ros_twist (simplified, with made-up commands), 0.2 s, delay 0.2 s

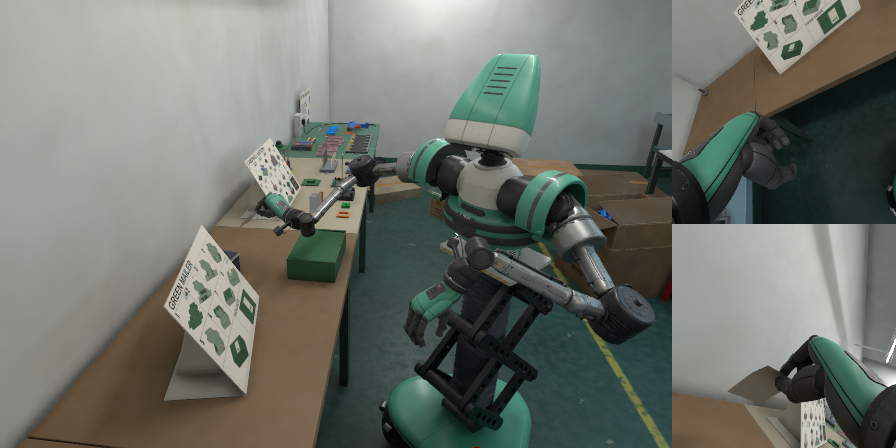R 503 -606 197, 27 -84 -47, 14 -45 88, 0, tips 15 41 123, 17 51 125, 6 45 63, -10 43 56, -22 42 51. L 463 224 184, -10 4 -99, -89 44 11, 31, tips 15 -24 124, 21 -69 125, 4 -70 125, -13 -70 121, -28 -72 109. Base. Camera 1078 808 824, -49 -77 -41, -84 54 0

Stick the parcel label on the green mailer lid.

right_twist: {linear: {x: 0.000, y: 0.000, z: 0.000}, angular: {x: 0.00, y: 0.00, z: 0.00}}
right_gripper: {position: 0.000}
right_thumb: {thumb_x: 0.000, thumb_y: 0.000, thumb_z: 0.000}
right_index: {index_x: 0.000, index_y: 0.000, index_z: 0.000}
right_middle: {middle_x: 0.000, middle_y: 0.000, middle_z: 0.000}
right_ring: {ring_x: 0.000, ring_y: 0.000, ring_z: 0.000}
right_little: {little_x: 0.000, little_y: 0.000, little_z: 0.000}
left_twist: {linear: {x: 0.000, y: 0.000, z: 0.000}, angular: {x: 0.00, y: 0.00, z: 0.00}}
left_gripper: {position: 0.031}
left_thumb: {thumb_x: 0.000, thumb_y: 0.000, thumb_z: 0.000}
left_index: {index_x: 0.000, index_y: 0.000, index_z: 0.000}
left_middle: {middle_x: 0.000, middle_y: 0.000, middle_z: 0.000}
left_ring: {ring_x: 0.000, ring_y: 0.000, ring_z: 0.000}
left_little: {little_x: 0.000, little_y: 0.000, little_z: 0.000}
cmd_vel: {linear: {x: -0.021, y: -0.060}, angular: {z: -0.59}}
